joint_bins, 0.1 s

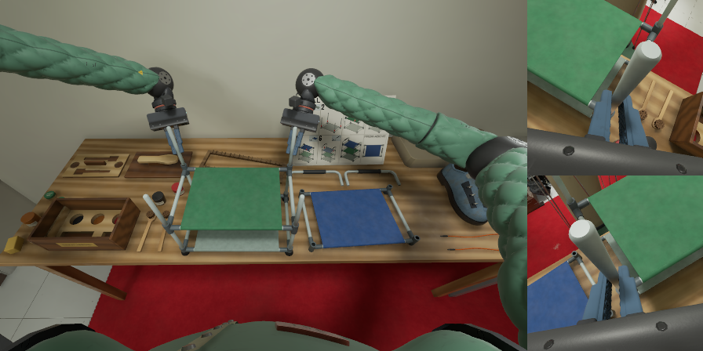R joints 65 38 -72 100 116 -101 -95, 649 -89 1057, -66 25 -71, 34 94 1, 10. L joints 111 44 -136 100 -39 82 51, 653 272 1058, -66 -24 -71, -34 94 0, 10. Torso joints 802. Base. Head 0 50. Camera 139 1 1559, 63 0 -78, 0 -100 0

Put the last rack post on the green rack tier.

128 128 128 128 127 128 127 1 126 129 130 128 127 128 129 1 128 128 128 128 128 128
